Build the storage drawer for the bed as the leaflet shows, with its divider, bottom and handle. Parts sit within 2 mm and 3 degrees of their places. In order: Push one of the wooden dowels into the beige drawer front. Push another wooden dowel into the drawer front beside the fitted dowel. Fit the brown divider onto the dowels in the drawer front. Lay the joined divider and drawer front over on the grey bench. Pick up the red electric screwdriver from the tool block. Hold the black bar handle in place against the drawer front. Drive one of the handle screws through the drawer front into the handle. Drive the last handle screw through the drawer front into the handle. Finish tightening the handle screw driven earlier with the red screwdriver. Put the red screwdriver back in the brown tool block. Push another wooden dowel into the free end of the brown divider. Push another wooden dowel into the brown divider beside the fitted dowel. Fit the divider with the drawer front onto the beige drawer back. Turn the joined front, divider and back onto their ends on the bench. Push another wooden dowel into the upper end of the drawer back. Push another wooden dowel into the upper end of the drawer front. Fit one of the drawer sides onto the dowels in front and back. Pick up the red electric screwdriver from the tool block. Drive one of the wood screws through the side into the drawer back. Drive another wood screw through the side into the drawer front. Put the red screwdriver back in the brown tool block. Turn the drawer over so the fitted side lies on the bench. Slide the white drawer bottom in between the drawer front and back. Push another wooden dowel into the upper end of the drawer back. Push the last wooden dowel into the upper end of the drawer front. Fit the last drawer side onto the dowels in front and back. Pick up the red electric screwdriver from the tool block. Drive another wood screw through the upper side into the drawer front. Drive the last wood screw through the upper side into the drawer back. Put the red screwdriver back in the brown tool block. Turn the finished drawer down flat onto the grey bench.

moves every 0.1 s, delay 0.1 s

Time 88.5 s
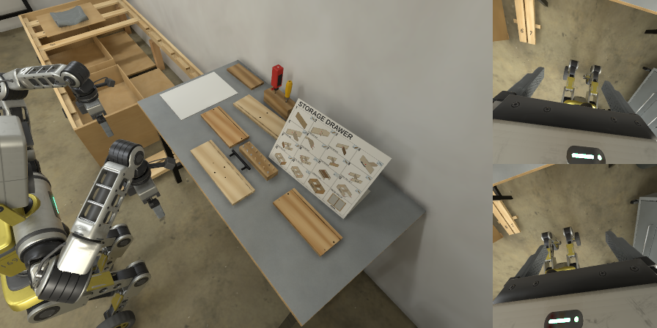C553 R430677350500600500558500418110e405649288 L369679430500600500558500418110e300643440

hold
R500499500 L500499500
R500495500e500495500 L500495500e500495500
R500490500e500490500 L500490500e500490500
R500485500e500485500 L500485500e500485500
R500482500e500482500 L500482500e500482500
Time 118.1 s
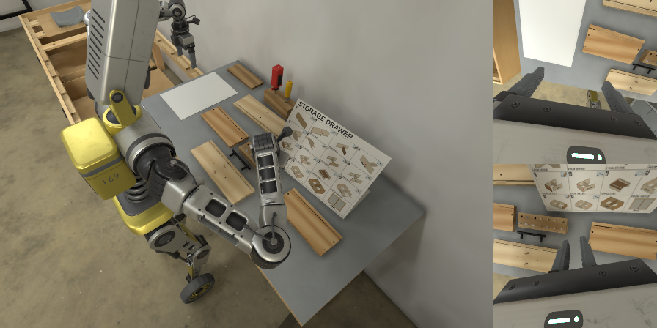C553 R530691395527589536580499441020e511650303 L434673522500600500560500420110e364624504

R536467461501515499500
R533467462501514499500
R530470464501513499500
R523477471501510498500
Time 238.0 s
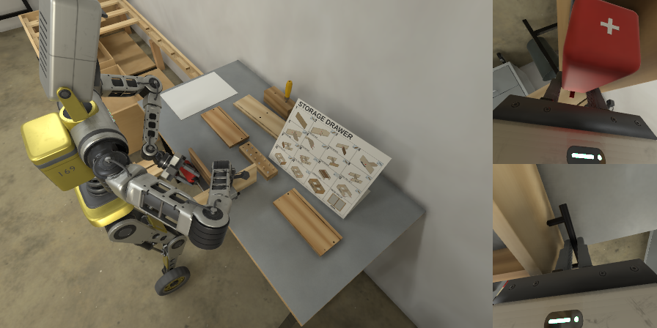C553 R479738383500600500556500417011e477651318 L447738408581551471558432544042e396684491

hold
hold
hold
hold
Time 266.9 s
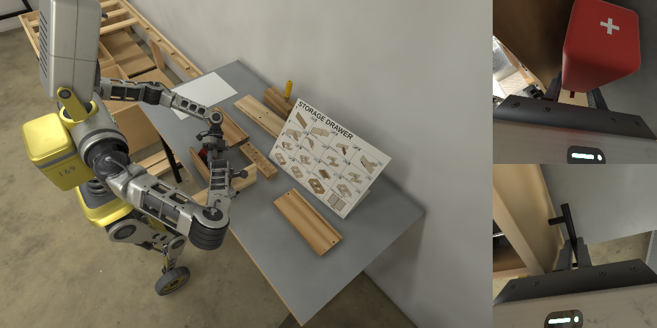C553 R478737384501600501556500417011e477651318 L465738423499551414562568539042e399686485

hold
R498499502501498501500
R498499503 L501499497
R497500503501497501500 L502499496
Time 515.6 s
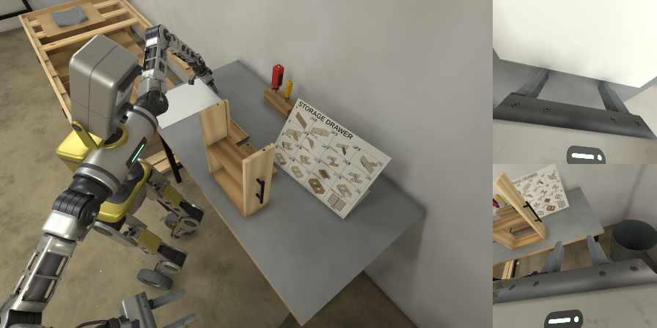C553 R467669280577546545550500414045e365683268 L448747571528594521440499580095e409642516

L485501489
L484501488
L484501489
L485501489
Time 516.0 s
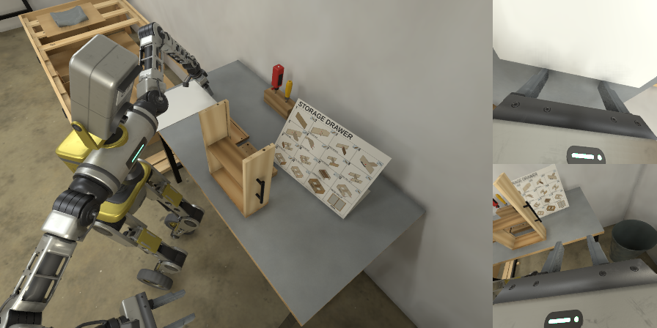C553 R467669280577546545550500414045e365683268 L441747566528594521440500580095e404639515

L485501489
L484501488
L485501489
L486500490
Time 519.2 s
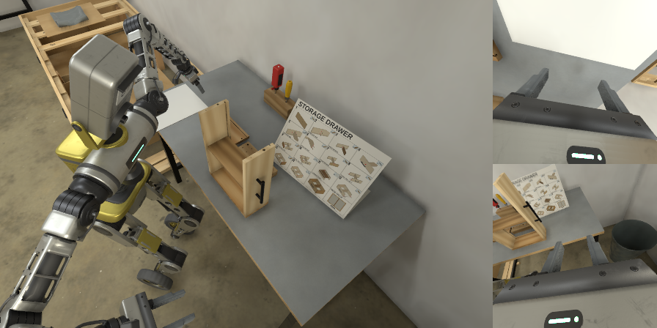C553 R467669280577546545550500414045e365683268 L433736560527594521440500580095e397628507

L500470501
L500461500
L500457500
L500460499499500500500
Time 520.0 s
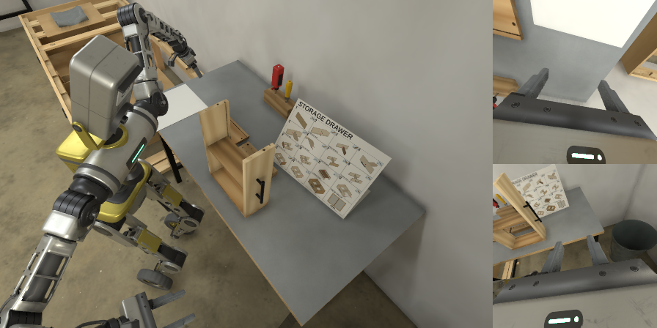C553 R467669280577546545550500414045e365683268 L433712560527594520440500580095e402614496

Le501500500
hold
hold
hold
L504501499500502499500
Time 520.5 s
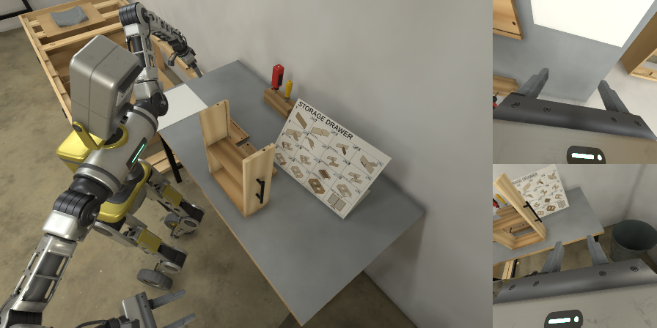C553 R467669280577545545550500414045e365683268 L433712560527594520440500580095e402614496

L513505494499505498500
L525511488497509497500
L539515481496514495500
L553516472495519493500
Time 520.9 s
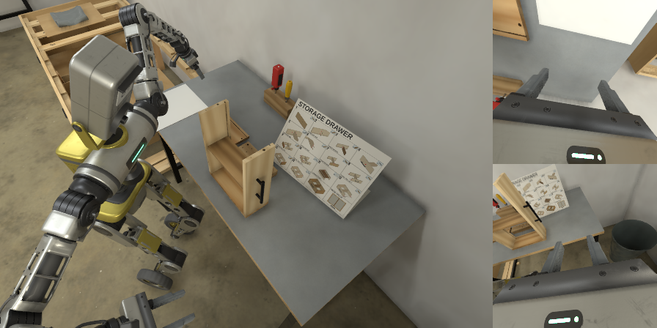C553 R467669280577545545550500414045e365683268 L440715556532593515448504586095e402617499

L566515462494524490500
L575513450493529487500
L576510436491533485500
L565509424489537486500e504537525
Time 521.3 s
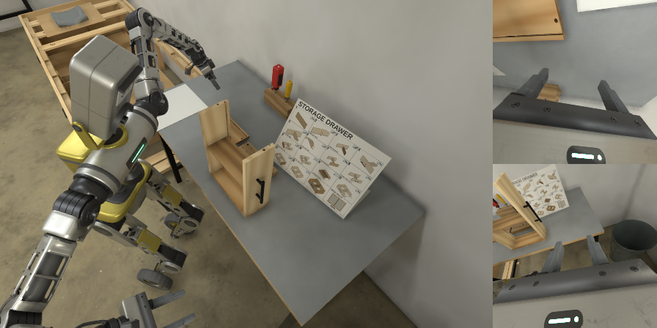C553 R467669280577546545550500414045e365683268 L469721538548587491486518597095e403627508

L550506417488540488500e506543525
L540500415490543487500e510545522
L534492414492545485500e516544518
L529483415495546483500e522545515
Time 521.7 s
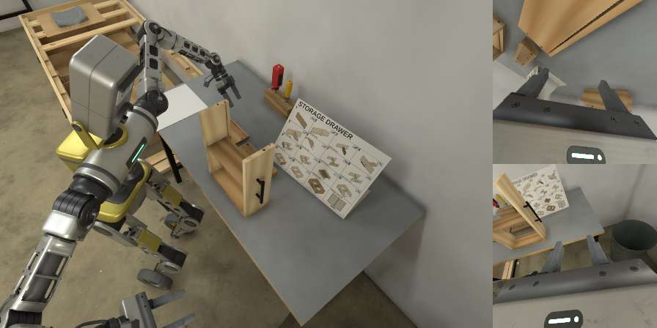C553 R467669280577546545550500414045e365683268 L490723503545573449547529583095e408646517

L523476419498546481500e527543511
L518469425501546479500e533538506
L515465433504545477500e539532501
L512462442507543475500e543525496
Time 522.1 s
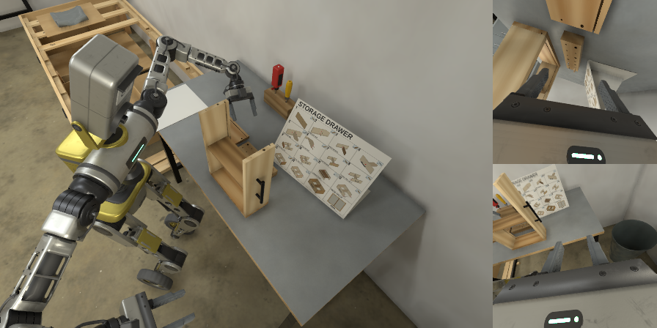C553 R467669280577546545550500414045e365683268 L500711469519564425595508532095e422662520

L510461450510540474500e542518493
L508460459512536473500
R500500500 L508460467514532474500
Re500501500 L508460473515527475500e537499485
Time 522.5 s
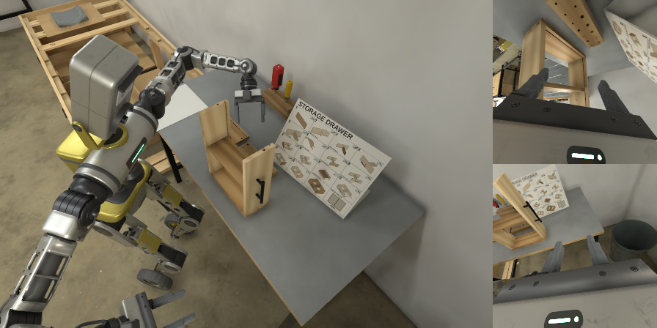C553 R467669280577546545550500414045e365683268 L504694449503572430592470473095e440668516

L508461478515523476500
R500500500 L506461483515520477500
L505464487513516479500
L505467490511512482500
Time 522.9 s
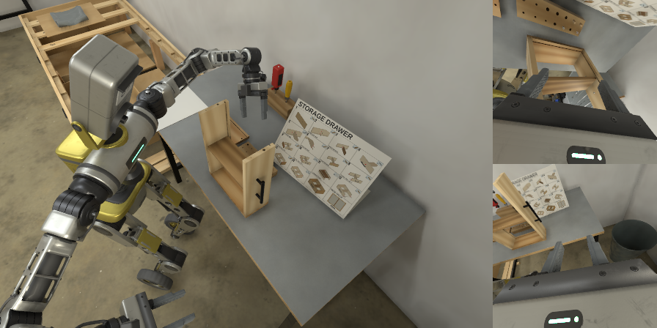C553 R467670280577546545550500414045e365683268 L507678441510584447563454438095e453665509

L503471492510509485500
L502477494508506488500
L501483496505504492500
L501491498503503496500
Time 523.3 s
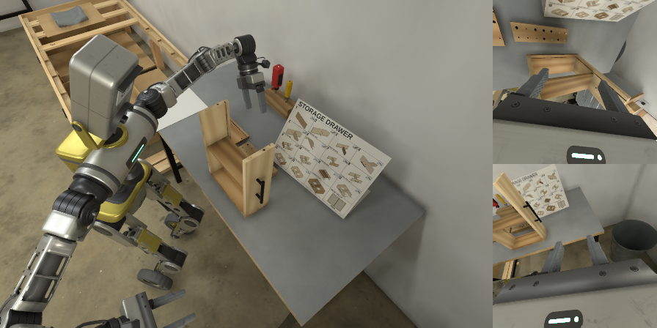C553 R467670280577545545550500414045e365683268 L508666438522588457544452425095e458661505

L500497499
hold
L500500500
hold
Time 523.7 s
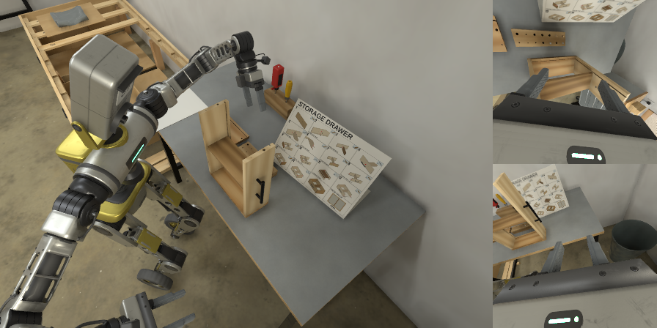C553 R467669280577545545550500414045e365683268 L508665437523588458542452423095e459660504

Le497497502
R500496500e499495500 L500496500e497493502
R500489500e499488500 L500489500e499488501
R500481500e500481500 L500482500e500482500
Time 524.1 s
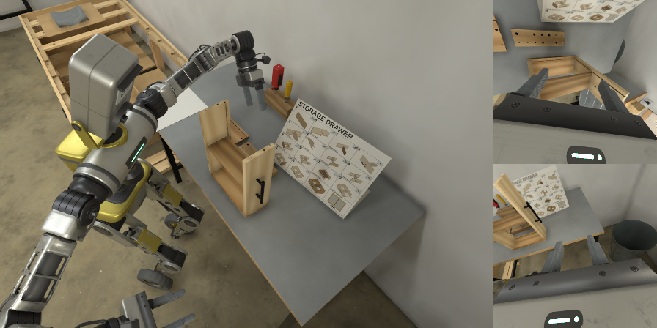C553 R467667280577545545550500414045e365681268 L508663437523588458542452423095e458657504

R500476500e500477500 L500476500e500478500
R500472500e501473499 L500471500e501475498
R500476500e500477499 L500476500e501478499
R500480500e500480500 L500481500e500482500
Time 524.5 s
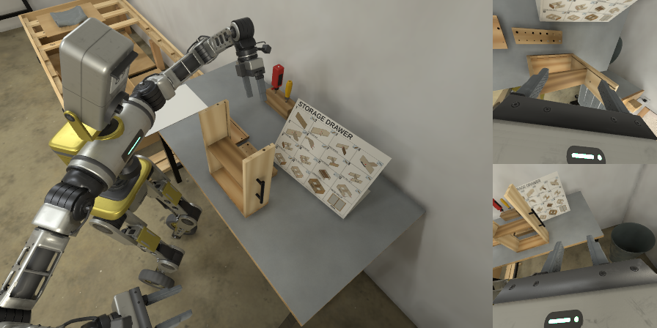C553 R467656280577546545550500414045e365670268 L508652437522588458542452423095e459648504

R500480500e500480500 L500480500e500481500
R500481500e500481500 L500481500e500481501
R500481500e500481500 L500480500e499480501
R500481500e500481500 L500481500e499481501
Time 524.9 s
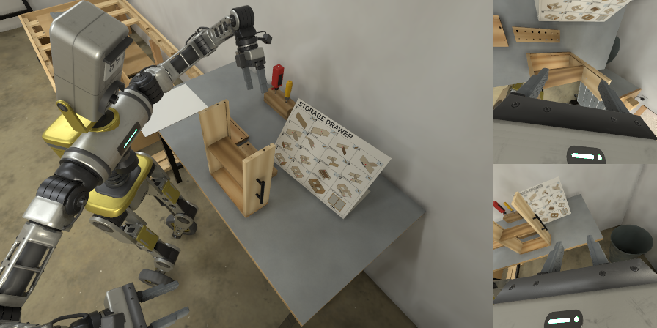C553 R467648280577546545550500414045e365662268 L508644437522588458542452423095e459639504

R500481500e500481500 L500481500e500481500
R500484500e500483501 L500484500e499483501
R500491500e499489501 L500490500e497486503
Le498494502
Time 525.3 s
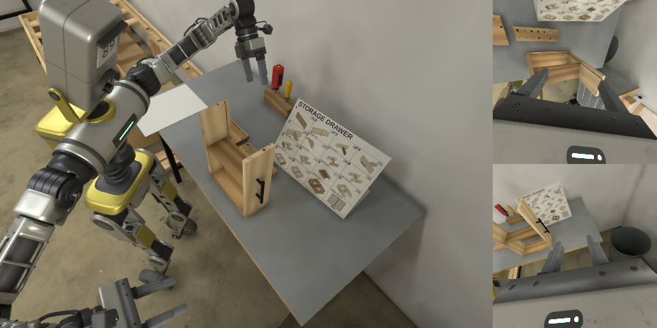C553 R467641280577546545550500414045e365655268 L508637437523588458542452423095e458632504

R500500500
hold
hold
hold
B499500502
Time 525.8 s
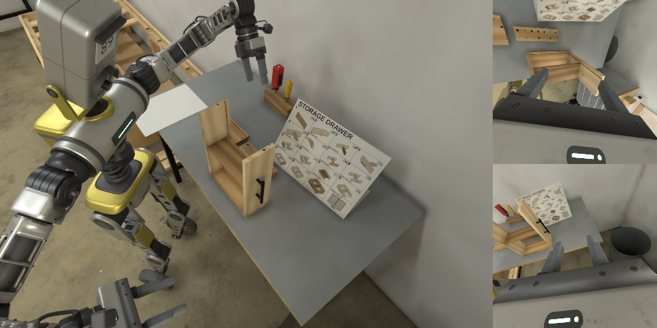C553 R467642280577545545550500414045e365655268 L508637437522588458542452423095e458632504

B497500508
B494500516
B490500525
R500499501 B486500534
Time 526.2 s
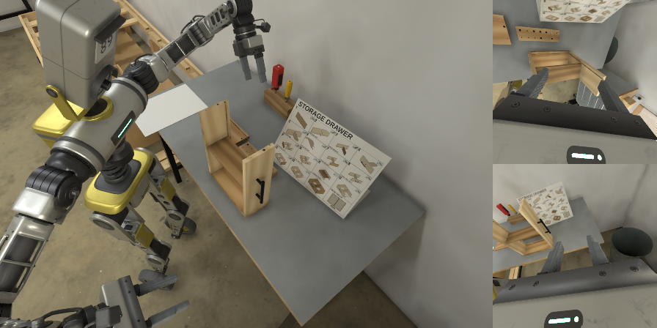C553 R469642283575546547553500415045e368655268 L505637441524588459545452424095e451632508

B483499542
L499500501500499499500 B481499549
R500500500 B478499556
L499500501500500500500 B475499563
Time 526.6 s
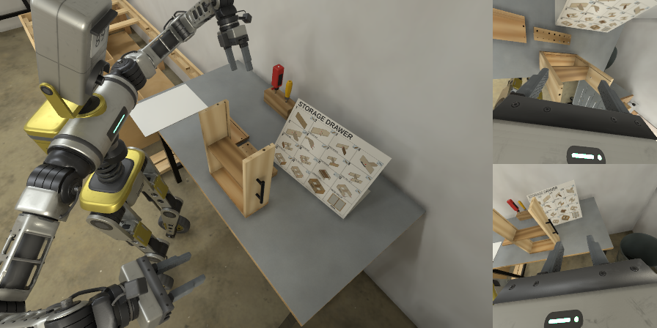C553 R476642296569546557564500423045e379655269 L491637458530588462554452431095e426632518

R500500501 B473498568
B472498573
R500500500500499500500 B470498577
B469498580
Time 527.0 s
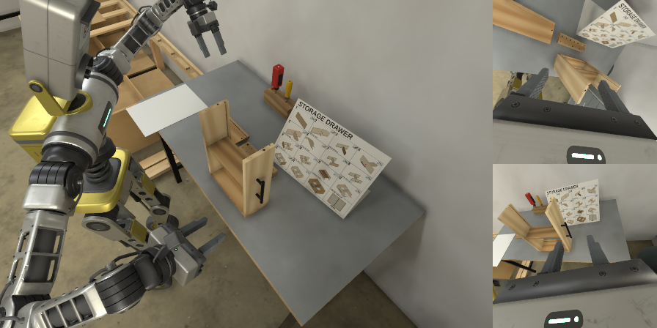C553 R483642320555546570578500438045e394654272 L464637481537588469567452444095e387632526

B468497582
B467497583
L500499500 B467497584
B468498584
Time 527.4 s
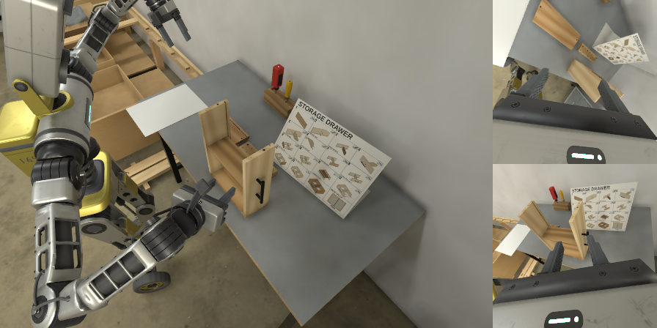C553 R485642348536546581591500460045e411654280 L427637500543588479579452462095e341632524

B468498582
B469498579
B470498576
L501500499 B472498572
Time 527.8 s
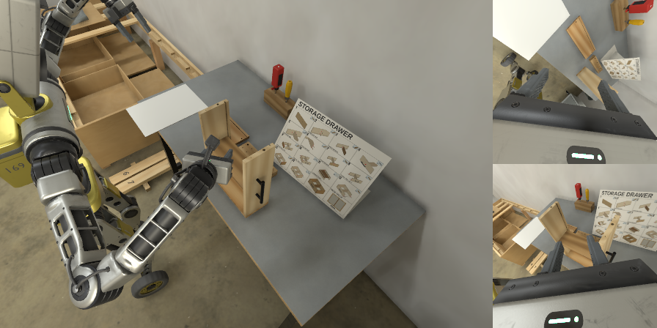C553 R480641375515546588599500483045e424654291 L387637509547588490586452482095e299632513

B474498566
B476498560
B479499554
B482499548
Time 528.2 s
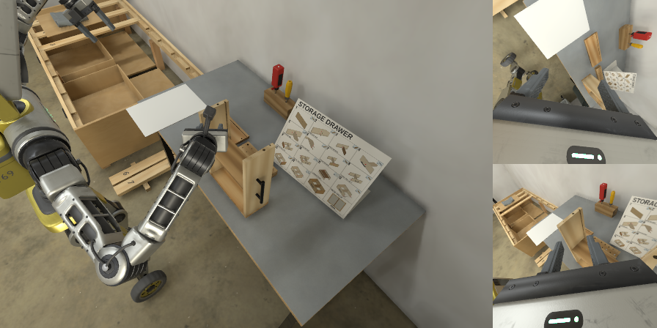C553 R472641396498546589600500502045e433654302 L355637509548588499588452499095e269632496

R501500500 L501500500 B485500540
R501500499 B488500531
B491500523
L501500500 B494500514
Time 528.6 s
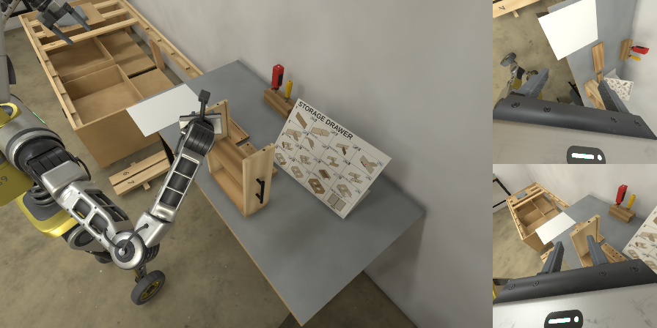C553 R465641406488546588599500513045e436654309 L337637506548588505587452508095e254632486

R501501499500501500500 L502500500 B497500506
hold
hold
hold
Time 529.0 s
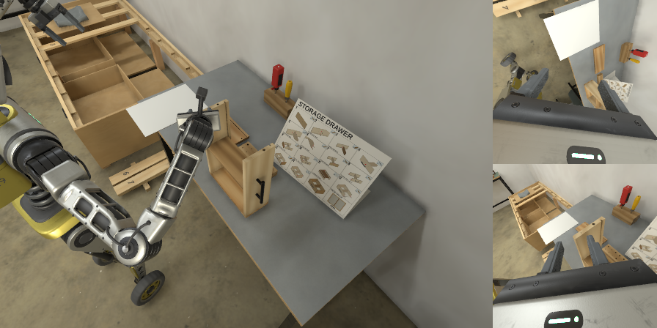C553 R464642408488546588599500514045e436655309 L334637505548588506587452510095e253632485

hold
hold
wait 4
L501505496495499501460
L502512491489499501460
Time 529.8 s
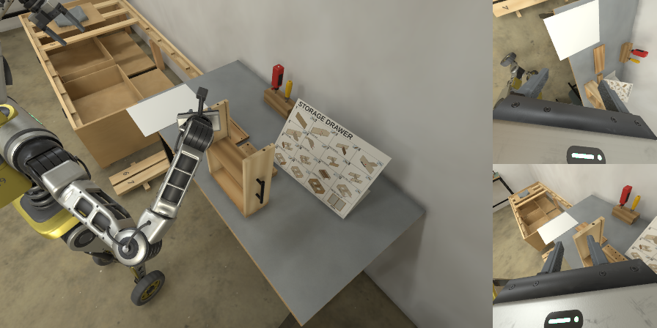C553 R464642408488546588599500514045e436655309 L334637505547588503587453512090e253632485

L503521485481498502460
L503527480474496504481
L503528476469495505500
L502526474467495506500
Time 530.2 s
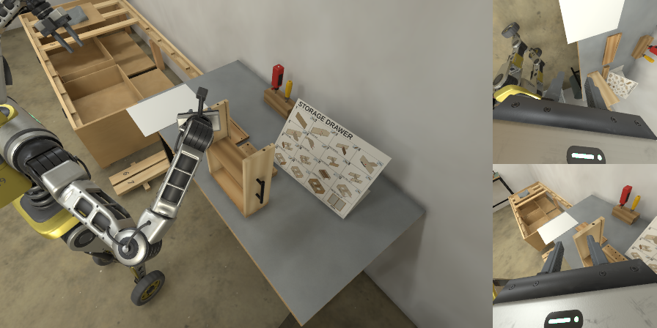C553 R464642408488546588599500514045e436655309 L336648497543586474588465531040e254635486

L501523474467495507500
L500519475468495508500
L500515476468494508500
L500512478468494509500
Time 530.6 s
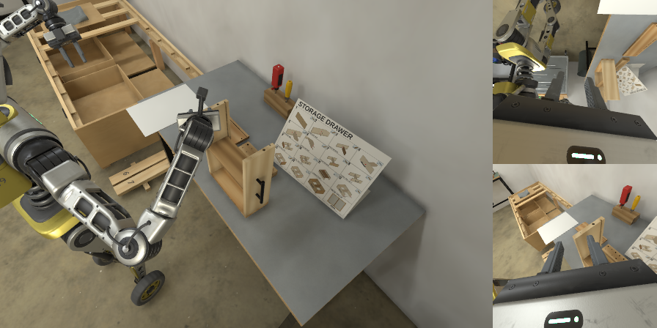C553 R464642408488546588599500514045e436655309 L336656486538570439587494549040e255640486

L500510481468494510500
L500507483468495510500e502508501
L500504485468495510500
L500502488468495510500
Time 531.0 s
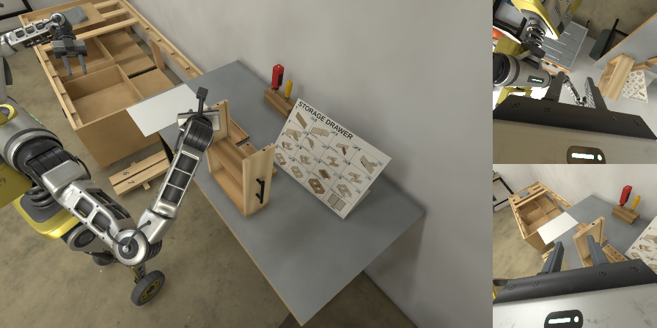C553 R464642408488546588599500514045e436655309 L336659478536540416581531549040e255645486

L500502491468495511500
L501501494469496511500
L501500498469497511500
L501500501468497511500
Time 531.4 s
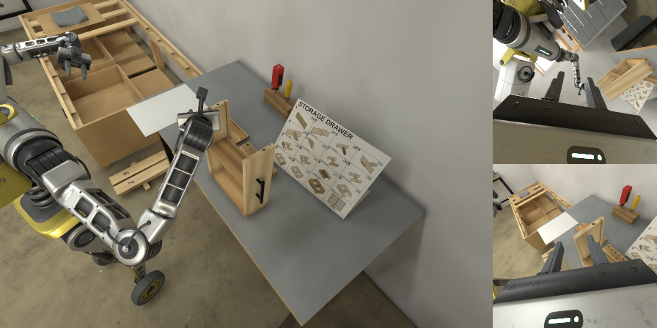C553 R464642408488546588599500514045e436655309 L336660476538504408571563532040e256650486

L502500504468497511500
L502501506468498510500e502510499
L502503510468499510500
L502504513468499510500
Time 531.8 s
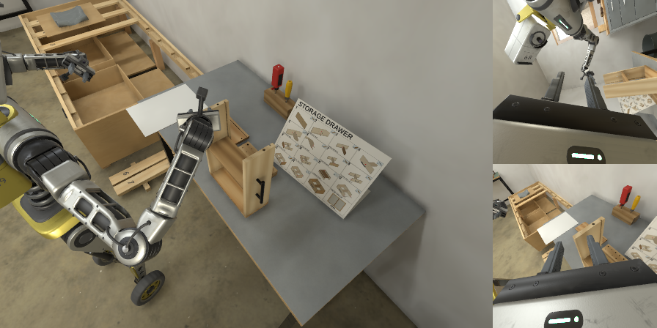C553 R464642408488546588599500514045e436655309 L337660478543467416558581498040e257655486

L501507515468499509500
L501509517467499508500
L501511519467500507500
L501514521467501506500
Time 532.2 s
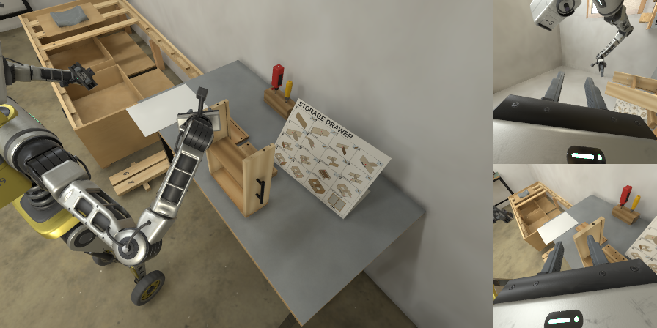C553 R464642408488546588599500514045e436655309 L337663485549440437549579464040e258660485

L500518522467501505500
L500521522467501504500e506517496
L499525522466501503500e507517496
L499528522466501502500
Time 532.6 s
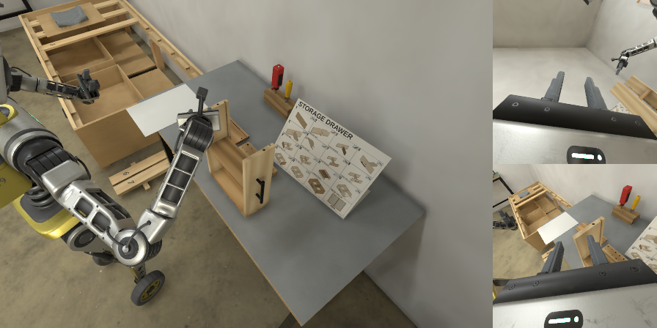C553 R464642408488546588599500514045e436655309 L337673495553419476543551425040e261670482

L499532521466501500500
L499535519466501498500
L499538517466501497500
L500541514467500495500
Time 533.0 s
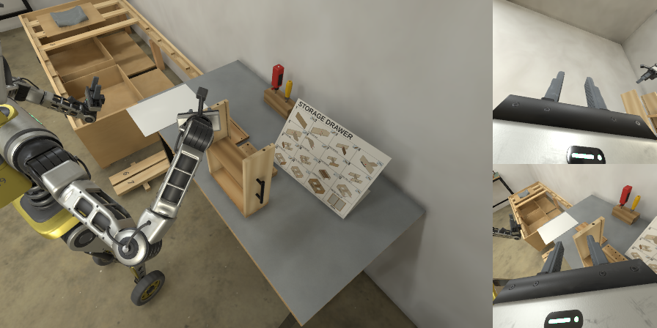C553 R464642408488546588599500514045e436655309 L337688503552416517542508409040e264679478

L501544510467500494500e508529481
L502545506467500492500e509528480
L505547501467500491500e512526481
L508547497468500489500
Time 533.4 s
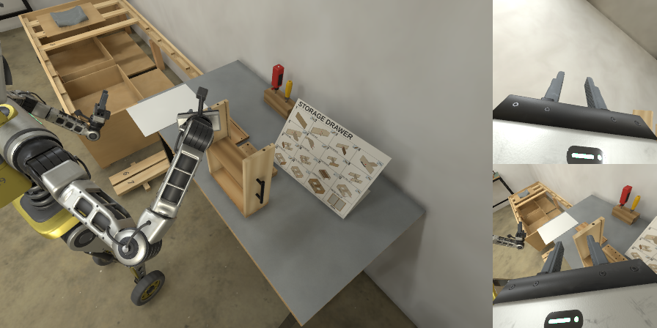C553 R464642408488546588599500514045e436655309 L338707506543429555539460417040e268691470

L512547491469499488500
L516547485469499487500
L521546479469499486500
L524543475469499485500e524521474
